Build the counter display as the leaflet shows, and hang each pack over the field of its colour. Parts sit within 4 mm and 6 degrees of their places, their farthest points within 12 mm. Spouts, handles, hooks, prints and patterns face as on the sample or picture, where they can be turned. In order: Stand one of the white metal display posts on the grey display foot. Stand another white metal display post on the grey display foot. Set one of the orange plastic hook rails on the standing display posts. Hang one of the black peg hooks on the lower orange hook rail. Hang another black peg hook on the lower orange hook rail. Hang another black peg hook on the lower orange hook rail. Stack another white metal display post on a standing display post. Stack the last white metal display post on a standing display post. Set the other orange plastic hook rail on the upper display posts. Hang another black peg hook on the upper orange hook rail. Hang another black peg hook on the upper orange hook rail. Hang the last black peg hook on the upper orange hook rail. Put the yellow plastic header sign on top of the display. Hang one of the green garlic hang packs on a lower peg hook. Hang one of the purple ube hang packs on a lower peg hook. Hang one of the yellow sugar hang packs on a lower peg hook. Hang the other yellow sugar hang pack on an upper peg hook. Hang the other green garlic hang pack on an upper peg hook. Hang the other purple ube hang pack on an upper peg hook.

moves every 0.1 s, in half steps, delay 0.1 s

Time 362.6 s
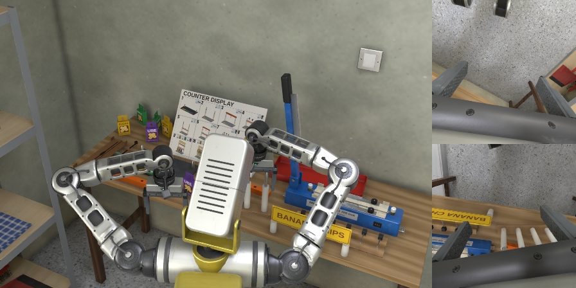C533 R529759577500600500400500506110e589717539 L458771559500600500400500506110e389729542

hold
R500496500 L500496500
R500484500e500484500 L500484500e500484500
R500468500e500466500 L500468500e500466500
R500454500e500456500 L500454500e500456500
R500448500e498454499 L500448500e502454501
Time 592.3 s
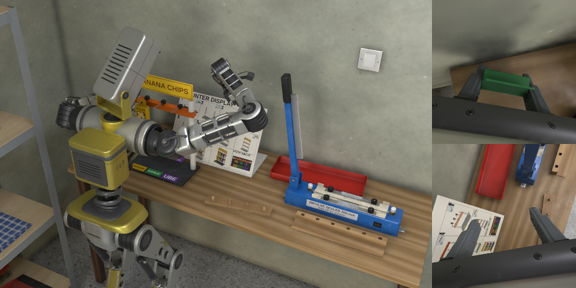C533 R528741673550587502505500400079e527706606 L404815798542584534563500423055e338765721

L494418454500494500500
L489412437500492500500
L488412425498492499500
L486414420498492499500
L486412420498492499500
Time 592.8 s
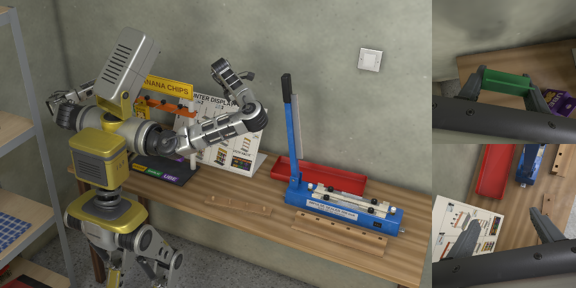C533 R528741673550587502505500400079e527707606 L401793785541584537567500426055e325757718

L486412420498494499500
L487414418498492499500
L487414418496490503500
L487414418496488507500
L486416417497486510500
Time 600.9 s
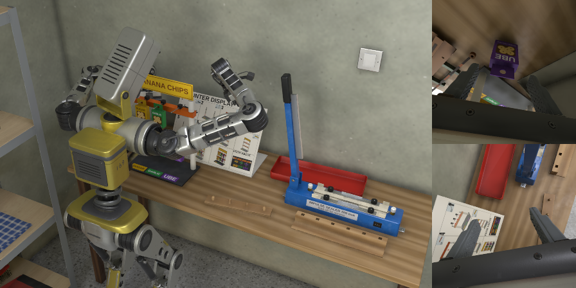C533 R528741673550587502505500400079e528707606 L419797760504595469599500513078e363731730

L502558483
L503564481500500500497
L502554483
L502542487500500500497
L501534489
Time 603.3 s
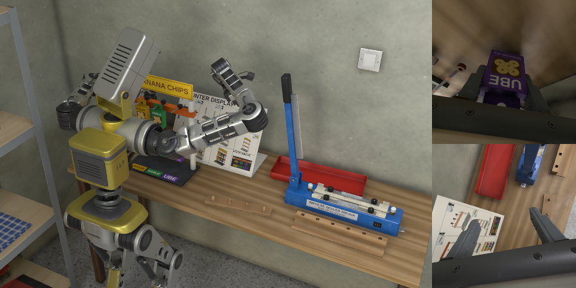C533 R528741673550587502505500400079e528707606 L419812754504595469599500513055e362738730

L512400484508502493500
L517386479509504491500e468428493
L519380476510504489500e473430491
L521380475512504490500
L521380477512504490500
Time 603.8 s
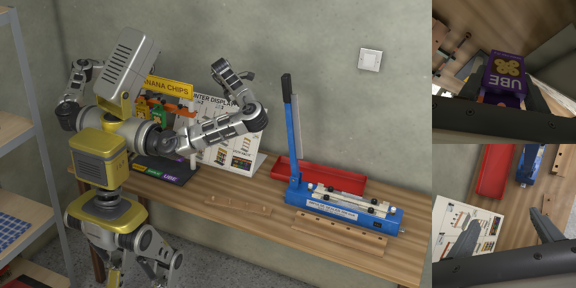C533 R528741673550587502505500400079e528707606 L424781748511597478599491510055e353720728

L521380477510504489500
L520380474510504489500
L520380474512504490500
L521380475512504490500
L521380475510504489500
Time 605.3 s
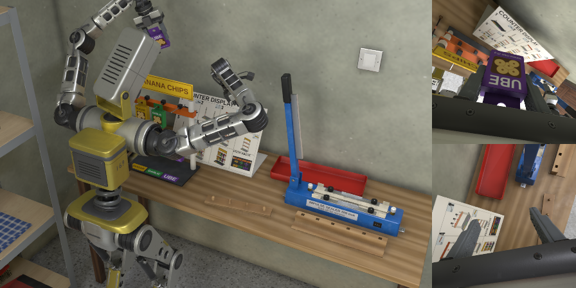C533 R528741673550587502505500400079e528707606 L440687728537593505593464492055e367682706

hold
hold
hold
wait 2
B497500502
B488500508
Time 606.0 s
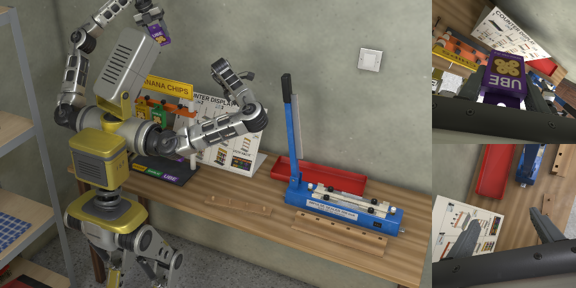C533 R528741673550587502505500400079e528707606 L440686728537593506593463492055e367681705

B476500516
B465499525
R496498498 B455499532
L498498499 B447498537
B441498541
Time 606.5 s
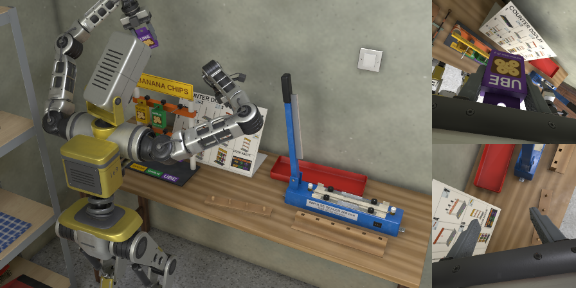C533 R518741669550587506512500401079e522707602 L426687717537593508593463499055e355681689

B437497543
B437497544
R500500500 B439498543
B443498540
B450498536
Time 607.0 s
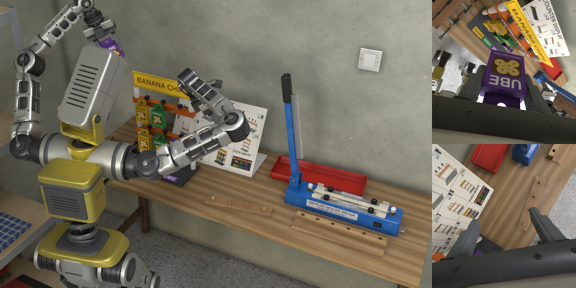C533 R494741654548587515530500405079e509707588 L394686684535593515592463515055e328681640

B458498530
B468499522
R502502501 B480500514
L503502504 B492500506
R503502504 B499500495
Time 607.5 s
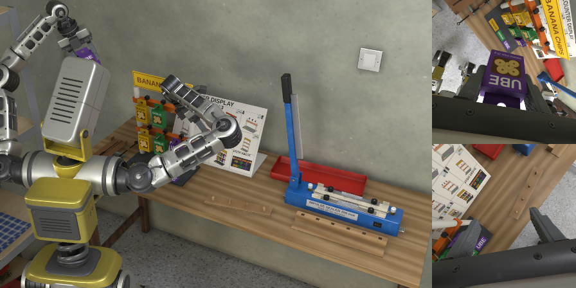C533 R483741644546586519538500408079e506707581 L381686666533592518590463523055e321681620

B500500482
B499500469
R502498496 L502498496 B498500457
R502500496 B497501446
B496501438
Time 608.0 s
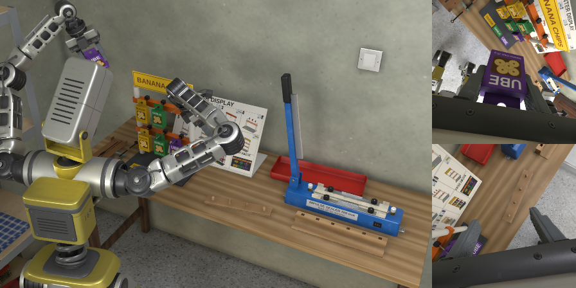C533 R492741635548587515530500405079e508707570 L392686666535593515592463516055e327681625

L501500498 B495500432
R501498498 B496500428
B496500427
B496500428
B496500432
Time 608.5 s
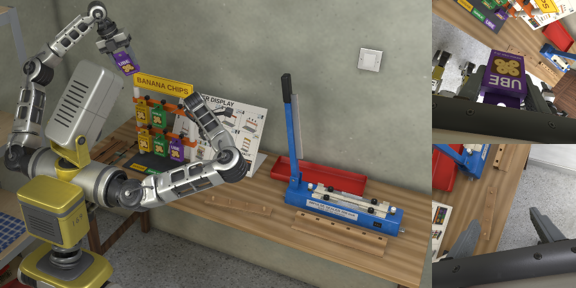C533 R510741598550587501501500400079e506707527 L424687656537593504592463488055e353681637

R500500500 B497500438
B497500447
B498500457
R499500502 B498500469
B499500481
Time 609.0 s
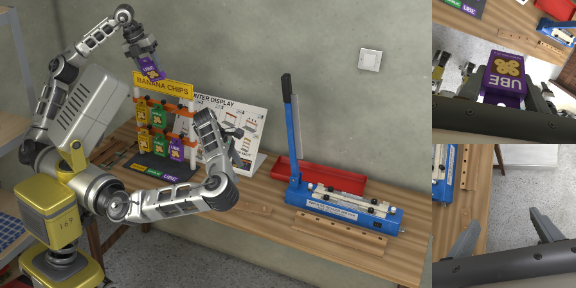C533 R517741569549587490480500402079e499707503 L444687644537593496588463469055e369681640

L498500504
R498500504 L496500503
hold
R500500500 L500498500
hold
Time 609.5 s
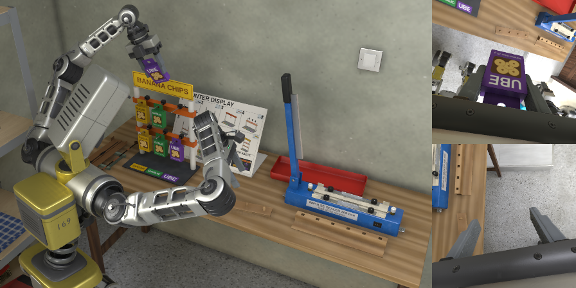C533 R517741567549587489478500402079e499707502 L446687643537593495587463468055e370681640

hold
hold
L500512504501516503500
L500526509504532504500
L499544515507550508500
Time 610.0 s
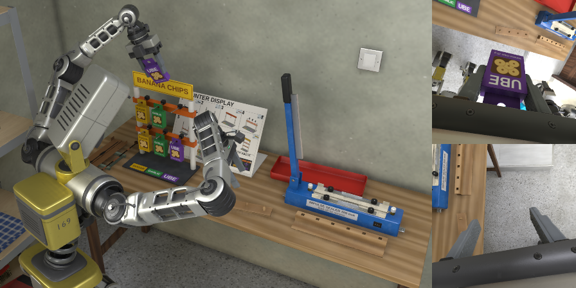C533 R517741566549587489478500402079e498707502 L446687643537593494586464463055e370682641

L496554521510566512500
L496560525509576513500
L496564525511580514500
L496564525512580512500e524520505
L496564525512580512500e520508496
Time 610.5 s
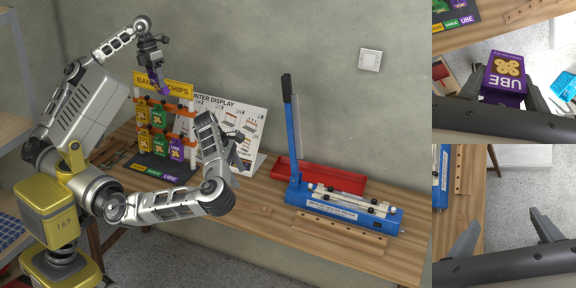C533 R517741567549587489478500402079e498707502 L445704650517597484544478413055e378691646

L495562529512580512500e521506493
L496562530511580514500e521512493
L496562530512580512500e521512499
L496562530512582512500e515512501
L497562532511580514500e513510497
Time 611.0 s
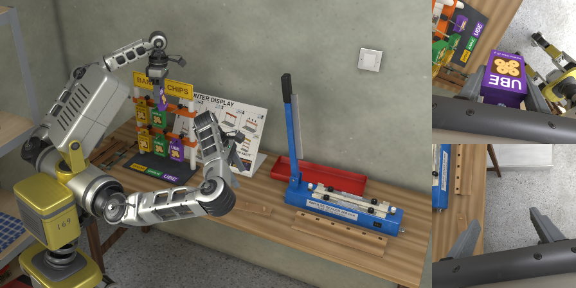C533 R517741566549587489478500402079e498707502 L444722658493599491472490405055e383694645

L499562533511580514500e510514503
L499562533510582512500e503516513
L498562535510580512500
L501560534513580506500
L506560532511580501500
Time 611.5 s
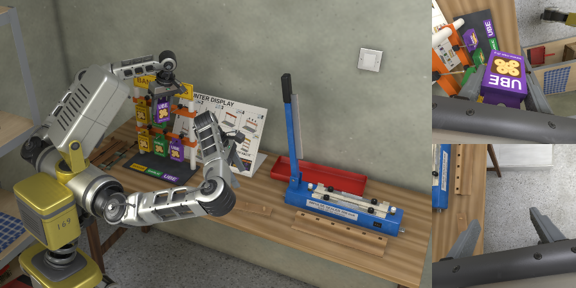C533 R517741567549587489478500402079e498707502 L444739667482598513414491450055e383698649

L509558531509580496500
L510556529509580491500
L509554527510578489500
L509550522507570490500
L507538517505554494500
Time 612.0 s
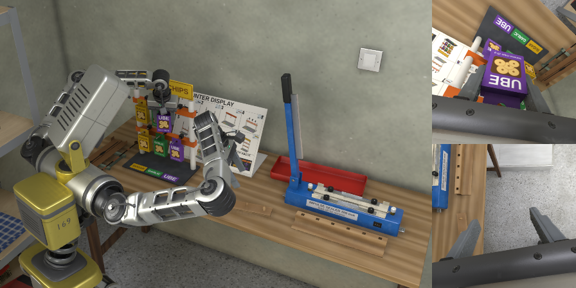C533 R517741566549587489478500402079e498707502 L446755675505596528403498523055e370705659

L505526512504538496500
L502512505502520496500
hold
L500500500
hold
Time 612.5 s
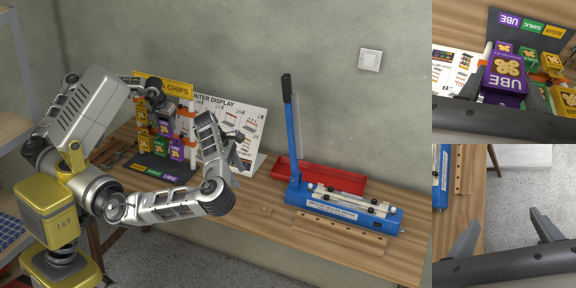C533 R517741566549587489478500402079e498707502 L447760677515595528411500546055e367708661

hold
hold
L508504515
L516506530
L515506532
L513504529
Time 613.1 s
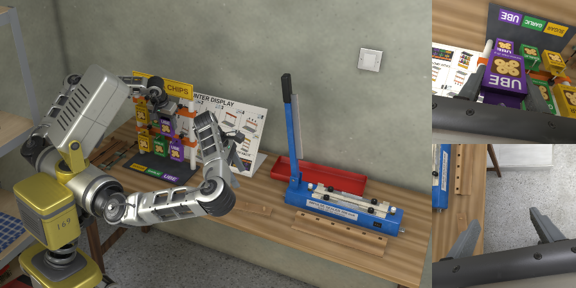C533 R517741566549587489478500402079e498707502 L449761681514595528411500545055e369709661

L513502524
L512502521
L512500521
L511502523
L513504524
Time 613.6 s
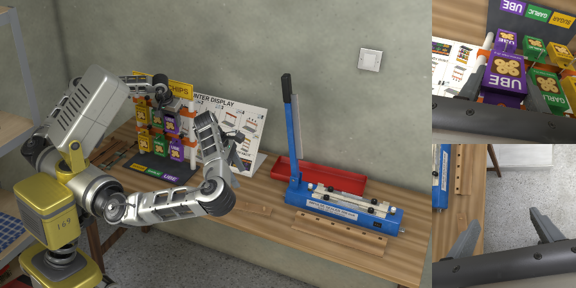C533 R517741566549587489478500402079e498707502 L452762688514595528411500545055e374712660

L513504524
L509506518
L506510510
L502508505502500501500
hold
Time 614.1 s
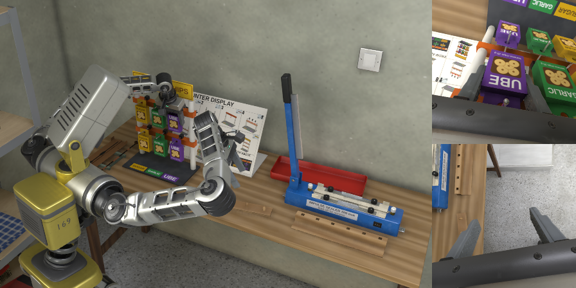C533 R517741566549587489478500402079e498707502 L455764693514595528411500545055e377714659

hold
hold
L500500500500500500511
hold
hold
